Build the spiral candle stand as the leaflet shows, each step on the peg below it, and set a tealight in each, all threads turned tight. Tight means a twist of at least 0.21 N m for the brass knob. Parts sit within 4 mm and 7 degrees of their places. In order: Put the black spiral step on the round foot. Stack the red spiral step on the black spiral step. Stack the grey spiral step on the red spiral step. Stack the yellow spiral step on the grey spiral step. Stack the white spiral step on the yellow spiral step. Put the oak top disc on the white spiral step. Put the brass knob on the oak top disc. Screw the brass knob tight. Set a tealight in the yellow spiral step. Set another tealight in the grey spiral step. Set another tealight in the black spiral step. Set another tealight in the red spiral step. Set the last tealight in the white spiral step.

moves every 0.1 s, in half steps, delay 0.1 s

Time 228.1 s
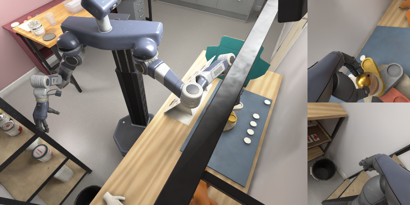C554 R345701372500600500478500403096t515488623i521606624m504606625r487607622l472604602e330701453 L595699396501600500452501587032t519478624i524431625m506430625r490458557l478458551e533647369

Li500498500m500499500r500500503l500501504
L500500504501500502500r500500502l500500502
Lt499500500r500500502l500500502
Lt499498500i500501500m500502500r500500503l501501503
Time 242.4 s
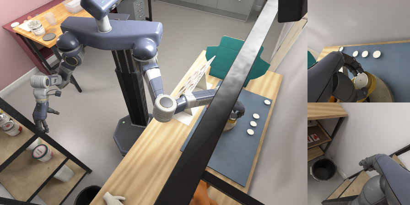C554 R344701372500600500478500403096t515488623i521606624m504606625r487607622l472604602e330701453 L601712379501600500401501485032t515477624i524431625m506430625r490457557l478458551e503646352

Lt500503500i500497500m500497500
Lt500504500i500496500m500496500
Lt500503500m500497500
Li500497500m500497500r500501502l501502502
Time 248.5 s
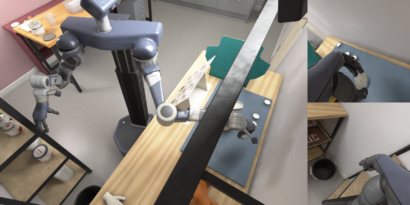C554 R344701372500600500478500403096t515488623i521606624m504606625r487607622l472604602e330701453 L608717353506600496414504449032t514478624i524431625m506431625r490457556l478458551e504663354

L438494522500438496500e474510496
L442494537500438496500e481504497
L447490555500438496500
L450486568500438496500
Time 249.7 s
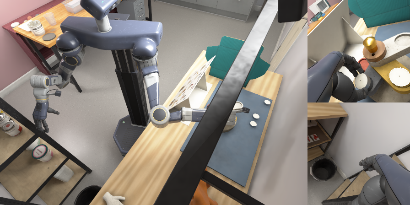C554 R344701372500600500478500403096t515488623i521606624m504606625r487607622l472604602e330701453 L580713384514598510514508401032t514478624i524431625m506431625r490457556l478458551e498666354

hold
hold
L501504502503500501500
L503510501505498502500
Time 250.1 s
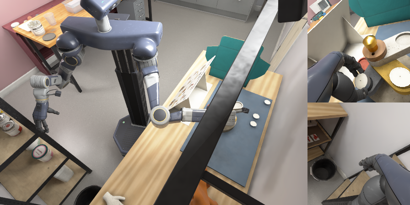C554 R344701372500600500478500403096t515488623i521606624m504606625r487607622l472604602e330701453 L580714384514598511515509402032t514478624i524431625m506431625r490457556l478458551e498667354

L503512501503498501500
L501510502
L498506501
L496500500
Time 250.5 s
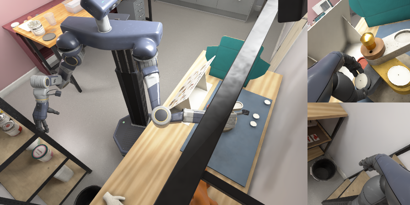C554 R344701372500600500478500403096t515488623i521606624m504606625r487607622l472604602e330701453 L580717384513598513516511402032t514478624i524431625m506431625r490457556l478458551e500668355

L496500502497500503500
L499500503494500507500
L504502505489500511500
L507504506485500515500
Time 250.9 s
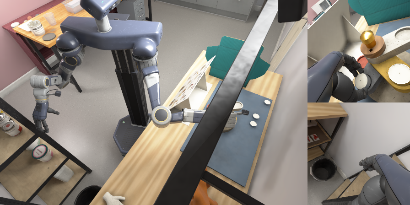C554 R344702372500600500478500403096t515488623i521606624m504606625r487607622l472604602e330701453 L580717384510599511516509402032t514478624i524431625m506431625r490457556l478458551e500668355

L505506507486500514500
L502506506491500510500
L502502504496500506500
hold
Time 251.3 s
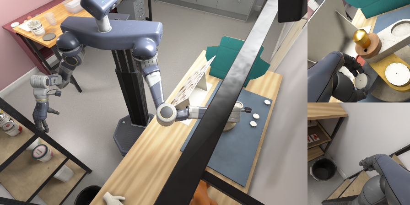C554 R344701372500600500478500403096t515488623i521606624m504606625r487607622l472604602e330701453 L581718384501600503515502401032t514478624i524431625m506431625r490457556l478458551e506665355

L499498503
hold
Lt501493499i500504500m500503499
Lt500498500i500501500m500501500
Lt500501500i500499500m500499500
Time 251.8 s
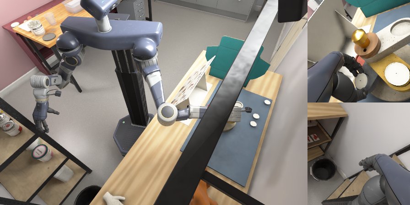C554 R344701372500600500478500403096t515488623i521606624m504606625r487607622l472604602e330701453 L581718385500600502516502401032t514478624i524431625m506431625r490457556l478458551e506664355

Lt500502500i500498500m500498500
Lt500503500i500497500m500497500
Lt500503500i500497500m500497500
Lt500501500i500496500m500496500r500501502l500501501
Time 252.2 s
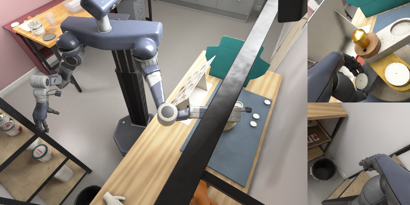C554 R344701372500600500478500403096t515488623i521606624m504606625r487607622l472604602e330701453 L581718385500600502516502401036t514480624i524429626m506429625r490457556l478458551e506664355

Lt501500500r500504504l501503503
Lt501500500r500501505l500502505
Lr500501503
L499496503t500502500i499497500m500497500r500499504l500500502
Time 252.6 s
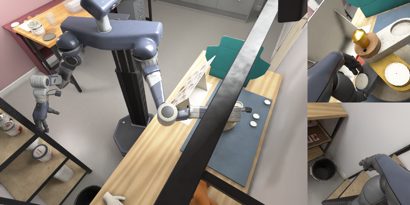C554 R344701372500600500478500403096t515488623i521606624m504606625r487607622l472604602e330701453 L581718385500600502516502401042t515482624i524425626m506425625r490459560l479461554e506664355

L498484501500502500500l501500502e498486494
L496468495500504500500t500503500i500496500m500497500r500500503
L486450478500516500500i500498500l500500502
L478434457500530500500r500500502l500500502
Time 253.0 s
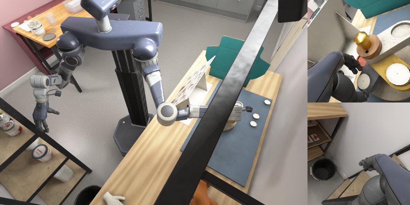C554 R344701372500600500477500403096t515488623i521606624m504606625r487607622l472604602e330702453 L580715384500600502514502401047t515484624i523422626m506422625r490459564l479461557e506662354

L475430435498544501500r500501502e435472479
L481430423500554500500e434468482
L501432424500558500500e452464488
L524434427500558500500
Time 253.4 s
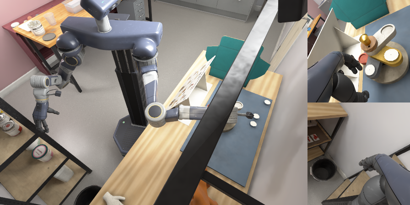C554 R344701372500600500478500403096t515488623i521606624m504606625r487607622l472604602e330701453 L576702373500600501488501401049t515485624i524421626m506421625r490459566l478461559e493656350

L550436434498558501500
L565440443498556501500
L560452458500544500500
L545468473500530500500e525476503
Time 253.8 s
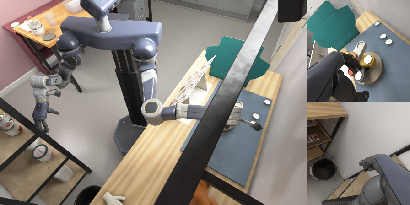C554 R344702372500600500478500403096t515488623i521606624m504606625r487607622l472604602e330701453 L583688357500600501446501416049t515485624i524421626m506421625r490460566l479461559e493648350

L523482488499516498500e512482502
hold
hold
hold
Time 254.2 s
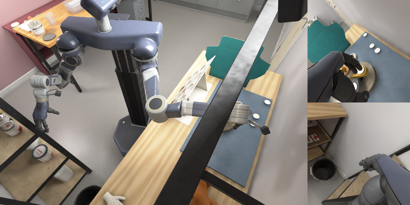C554 R344701372500600500478500403096t515488623i521606624m504606625r487607622l472604602e330701453 L591682351500600502431502428049t515485624i524421626m506421625r490460566l479461559e497645350

hold
hold
L501500502
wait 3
B498501500
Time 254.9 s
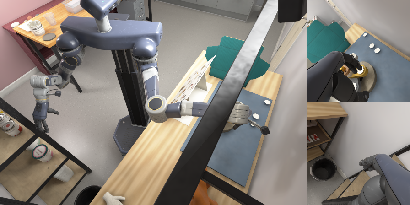C554 R344701372500600500478500403096t515488623i521606624m504606625r487607622l472604602e331701453 L591682351501600501431502428049t515485624i524421626m506421625r490460566l479461559e497645350

B491503500
L500500504498500501500 B481506500
B472510500
B463513500
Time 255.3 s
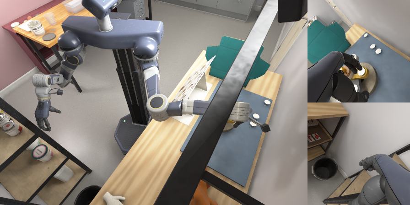C554 R347702376500600501478501403096t515488623i521606624m504606625r487607622l472604602e333701457 L593682355501600501431501428049t515485624i524421626m506421625r490460566l479461559e499645354

B455516501
L503500503 B449518501
B444520500
B440521500
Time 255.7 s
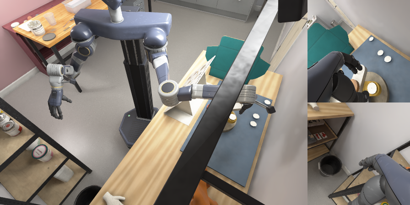C554 R359701396500600500478500403096t515488623i521606624m504606625r487607622l472604602e344702474 L606682375500600501431501428049t515485624i524421626m506421625r490460566l479461559e510645371

B438522500
B437522501
B438522501
B441521500
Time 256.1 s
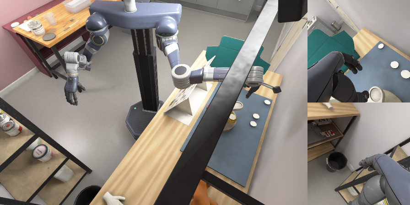C554 R375701420500600500478500402096t515488623i521606624m504606625r487607622l472604602e359701498 L622682400500600501431501427049t515485624i524421626m506421625r490460566l479461559e526645395

B445519500
B450517501
B457515501
B464513500
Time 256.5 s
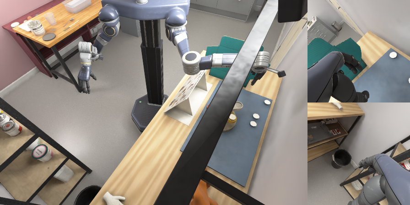C554 R389701441500600500478500402096t515488623i521606624m504606625r487607622l472604602e373701520 L636682421500600501431501427049t515485624i524421626m506421625r490460566l479461559e540645418

B473510500
B482506500
B492503500
hold
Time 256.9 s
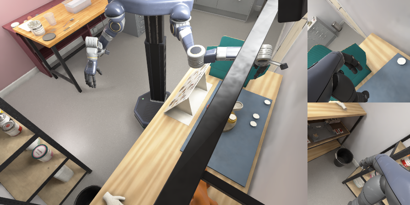C554 R395701451500600500478500402096t515488623i521606624m504606625r487607622l472604602e380701531 L642682431500600501431501427049t515485624i524421626m506421625r490460566l479461559e547645429

hold
hold
hold
hold
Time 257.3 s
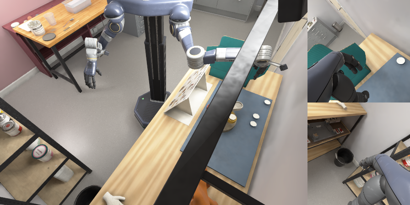C554 R394702450500600500478501402096t515488623i521606624m504606625r487607622l472604602e380701531 L641682430501600501431501427049t515485624i524421626m506421625r490460566l479461559e547645429

L500498504e496492500
Le496474500
Le492456501
L498498501e497450503
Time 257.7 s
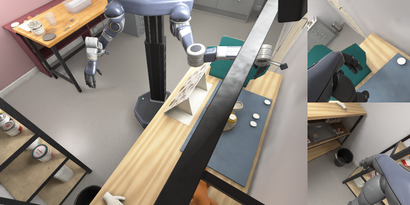C554 R394701451500600500478500402096t515488623i521606624m504606625r487607622l472604602e380701532 L641682431500600501431501427049t515485624i524421626m506421625r490460566l479461559e546642429

Le498450505
Le499454507
Le501458508
hold
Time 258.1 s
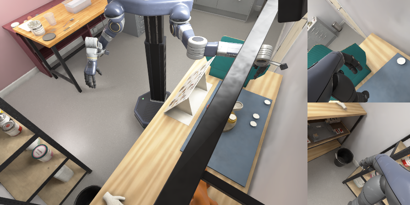C554 R394701451500600500478500402096t515488623i521606624m504606625r487607622l472604602e380701532 L641682430500600501431501427049t515485624i524421626m506421625r490460566l479461559e546631430

hold
Le501494502
hold
hold
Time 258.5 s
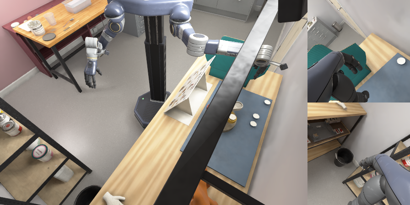C554 R394702450500600500478500402096t515488623i521606624m504606625r487607622l472604602e380701531 L641682430500600501431501427049t515485624i524421626m506421625r490460566l479461559e546627431

L501512491500512500500t500499500i500501500m500501500e493518494
L501528476500524500500t500501500i500499500m500499500e485530491
L500546459500540500500
L505556448500552500500m500499500
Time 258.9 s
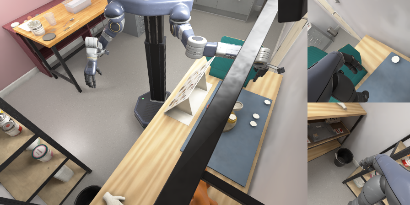C554 R394701451500600500478500402096t515488623i521606624m504606625r487607622l472604602e380701531 L641685428500600501425501434049t515485624i523421626m506421625r490460566l479461559e545630430

L504562442500556500500
L504564442498556501500e497508499
L504564442497558499500i500501500e509498501
L504564442497558499500
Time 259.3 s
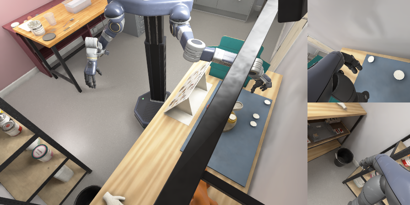C554 R394702450500600500478500402096t515488623i521606624m504606625r487607622l472604602e380701531 L642699415500600501405500469051t515486624i524420626m506420625r490460566l479461559e543634429

L504564442498558501500
L504564442500558500500
L506564441499558498500e550504512
L505564439497558499500e558512515
